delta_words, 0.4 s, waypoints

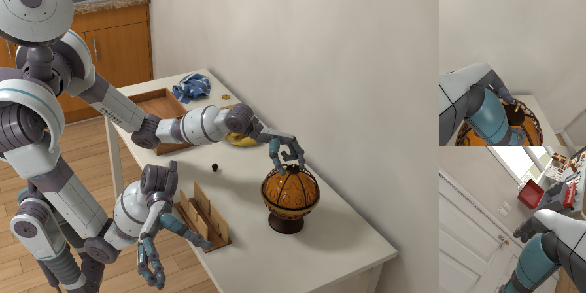R -63 901 782, 69 25 -68, -70 0 -71, 119, tips 21 -14 152, 30 130 154, 6 130 155. L 280 1120 1405, 35 67 -66, -89 0 -46, 37, tips 21 -19 153, 21 -98 155, 9 -55 89. Base. Camera 1379, 1 59 80, 100 -2 0

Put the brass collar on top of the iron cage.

R right 0t500500500 L up 10 close 1t500500500i500501500m500501503 B500500500
